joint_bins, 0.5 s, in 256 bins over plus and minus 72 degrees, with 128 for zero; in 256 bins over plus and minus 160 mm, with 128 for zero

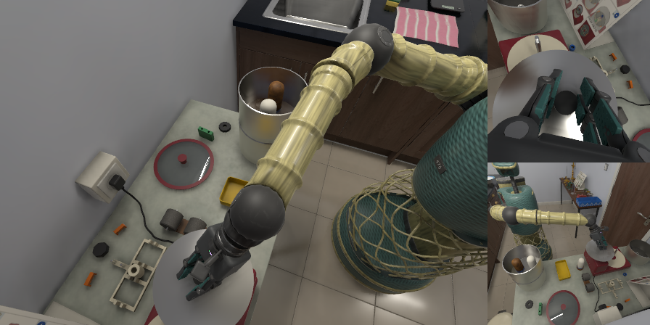R joints 113 -10 74 59 99 53 35, 886 406 250, 49 37 -79, 61 -79 1, 32. Torso joints 453. Camera 784 465 805, 4 -53 -85, -100 -9 0

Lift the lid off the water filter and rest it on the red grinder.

125 126 126 127 126 126 129 2 128
